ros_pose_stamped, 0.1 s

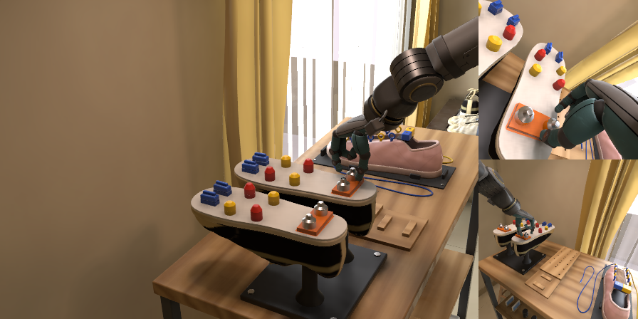R 487 57 181, 2 2 -100, 94 -33 1, 20, tips 12 17 105, 12 63 105, 6 37 62. Base. Camera 169 875 612, 50 -76 -42, -85 -53 -6
pose: {position: {x: 0.4872, y: 0.0566, z: 0.1810}, orientation: {x: -0.817, y: -0.577, z: -0.014, w: 0.005}}
gripper: {position: 0.0197}
thumb: {thumb_x: 0.0125, thumb_y: 0.0175, thumb_z: 0.1046}
index: {index_x: 0.0115, index_y: 0.0631, index_z: 0.1051}
middle: {middle_x: 0.0055, middle_y: 0.0366, middle_z: 0.0623}
base: {forward: 0.0000, left: 0.0000, turn_left: 0.000}

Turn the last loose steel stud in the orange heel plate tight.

pose: {position: {x: 0.4849, y: 0.0560, z: 0.1918}, orientation: {x: -0.817, y: -0.577, z: -0.014, w: 0.005}}
gripper: {position: 0.0195}
thumb: {thumb_x: 0.0126, thumb_y: 0.0170, thumb_z: 0.1047}
index: {index_x: 0.0114, index_y: 0.0626, index_z: 0.1051}
middle: {middle_x: 0.0055, middle_y: 0.0367, middle_z: 0.0624}
